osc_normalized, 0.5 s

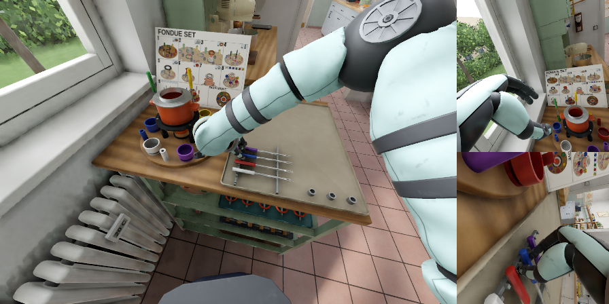R 523 -106 23, -16 -47 -87, 95 -32 0, 3, tips 13 27 105, 14 48 105, 5 37 61. L 396 226 486, 36 -42 -83, -92 -33 -23, 45, tips 12 -10 104, 20 -67 105, 6 -68 105. Base. Head -6 36. Camera 199 -8 424, 64 -9 -76, -11 -99 3

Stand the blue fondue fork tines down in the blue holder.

[0.033, 0.110, 0.469, 0.127, 0.002, 0.031, 1.00, 0.002, -0.003, 0.007, 0.000, 0.009, 0.009, 0.000, 0.001, -0.017, -0.002, 0.000, 0.001, 0.000, 0.000, 0.000, -0.11, 0.000, 0.000, 0.000, 0.000, 0.000, 0.000, 0.000, 0.000, 0.000, 0.000, 0.000, 0.000, 0.000, 0.000]
